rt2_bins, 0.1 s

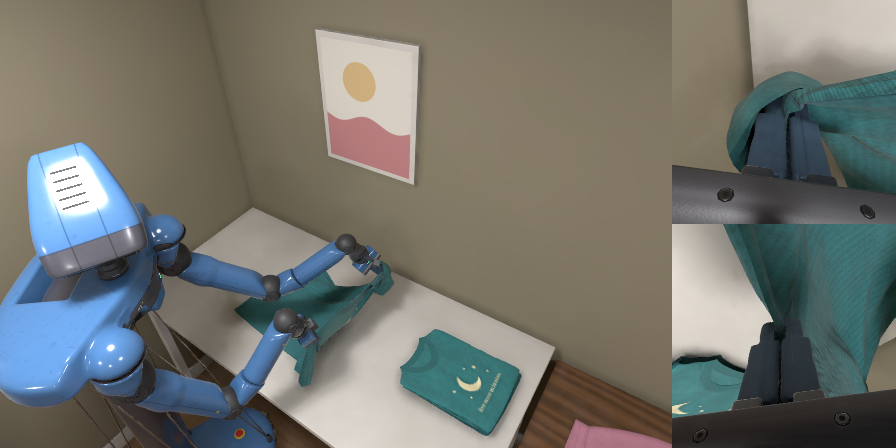R 503 88 1003, 29 35 -89, -45 87 19, 6. L 758 373 1005, 55 15 -83, -69 -48 -54, 7. Base. Camera 641 -866 2286, -2 77 -64, 100 -4 -8

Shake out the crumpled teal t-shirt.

0 135 133 128 126 129 128 255 135 133 128 124 123 135 254 128 128 128
